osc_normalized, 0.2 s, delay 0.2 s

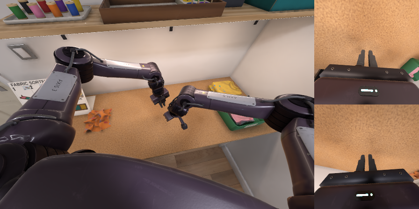R 475 19 141, 31 15 -94, -70 70 -12, 10. L 544 90 142, 5 -22 -97, 69 -70 19, 11. Base. Camera 129 18 730, 57 15 -81, 26 -97 0

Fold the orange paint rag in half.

[-0.003, 0.006, 0.001, 0.000, 0.000, 0.000, 0.81, -0.003, 0.006, 0.001, 0.000, 0.000, 0.000, 0.81, -0.096, 0.343, 0.069]
